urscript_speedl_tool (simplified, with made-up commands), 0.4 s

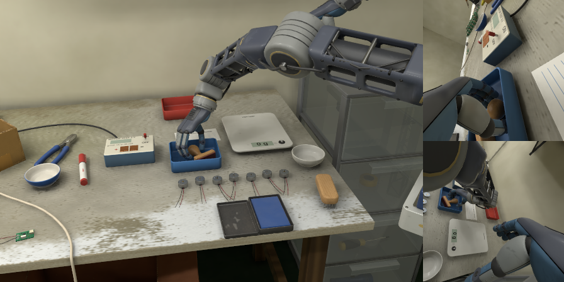R 236 278 930, 0 100 0, -80 0 60, 81, tips 13 -10 103, 18 89 104, 3 90 105, -11 90 102. L -64 554 942, 12 98 -14, 78 -1 62, 43, tips 13 -12 104, 18 -67 105, 4 -67 105, -10 -66 103. Camera 574, -1 49 87, 100 2 0

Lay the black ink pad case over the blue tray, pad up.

right: speedl(in_tool([0.000, 0.000, 0.000, 0.00, 0.00, 0.00]), a=5)
right: rq_move(0)
right: set_thumb([0.000, 0.000, 0.000])
right: set_index([0.000, 0.000, 0.000])
right: set_middle([0.000, 0.000, 0.000])
right: set_ring([0.000, 0.000, 0.000])
left: speedl(in_tool([-0.010, 0.002, -0.052, 0.00, 0.00, -0.01]), a=5)
left: rq_move(112)
left: set_thumb([0.000, 0.000, 0.000])
left: set_index([0.000, 0.000, 0.000])
left: set_middle([0.000, 0.000, 0.000])
left: set_ring([0.000, 0.000, 0.000])
